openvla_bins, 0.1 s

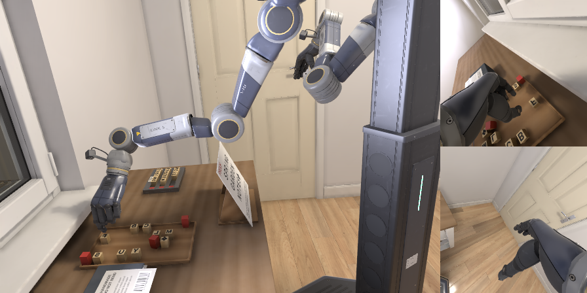R 348 -280 1287, 10 93 34, -46 -26 85, 96, tips 15 -12 123, 21 106 124, 4 106 125, -13 107 122, -28 104 102. L -312 216 886, 3 94 35, 25 -34 90, 14, tips 15 -27 124, 15 -67 125, 6 -43 74, -10 -41 65, -21 -39 60. Base. Camera 550, -10 -93 -34

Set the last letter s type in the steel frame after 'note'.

128 128 128 128 128 128 255 128 128 128 128 128 128 128 128 128 128 128 128 128 128 128 124 136 116 128 116 125 36 128 128 128 128 128 128 128 128 128 128 128 128 128 128 128 128 128 128
